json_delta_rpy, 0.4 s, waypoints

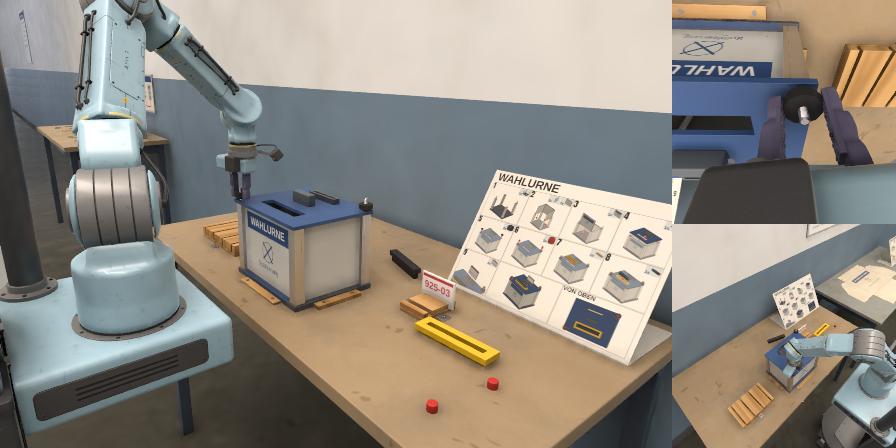R 409 290 1009, 0 1 -100, -23 97 1, 30. Camera -97 -738 1297, 58 76 -31, 80 -60 1

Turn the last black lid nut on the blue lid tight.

{"arm": {"position": {"x": 0.0, "y": -1.6, "z": 2.0}, "rotation": {"roll": 0.0, "pitch": 0.0, "yaw": -3.3}, "grip": 0.56}}
